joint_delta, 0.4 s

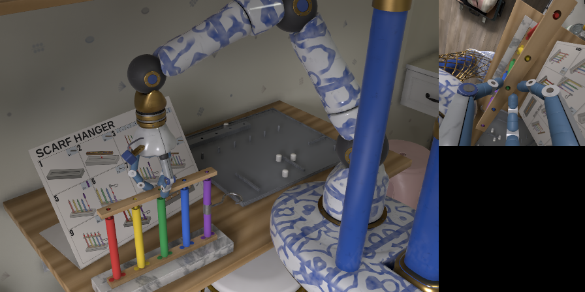R joints -25 27 48 96 -18 67 78, 263 403 231, -6 0 -100, 100 0 -6, 24, tips 0 -25 147, 14 11 144, -14 11 144. Torso joints 587. Base. Camera -531 822 834, 70 -51 -49, -59 -81 0

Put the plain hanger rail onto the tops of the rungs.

R498505495513495482503485t500504498i498498499m501498498 B500500500
